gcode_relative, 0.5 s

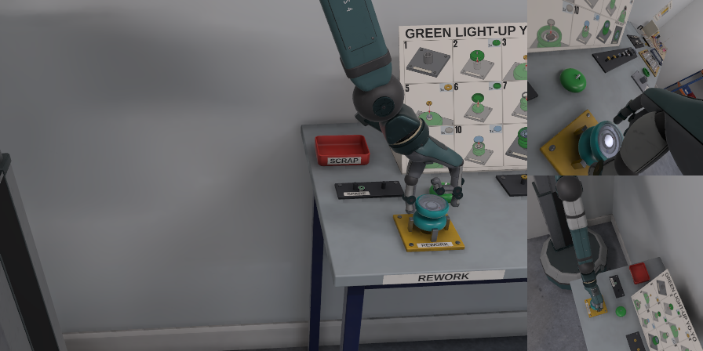R 676 -74 66, 1 -12 -99, 100 2 1, 44, tips 15 6 125, 16 87 126, 6 44 73. Camera 263 -808 627, 14 83 -53, 98 -17 -2

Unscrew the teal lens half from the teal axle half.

G91 G1 X-0.8 Y-2.7 Z-1.4 A28.4 B-0.4 C-36.7 S44.0
M100 (middle) 0.0 0.4 1.1
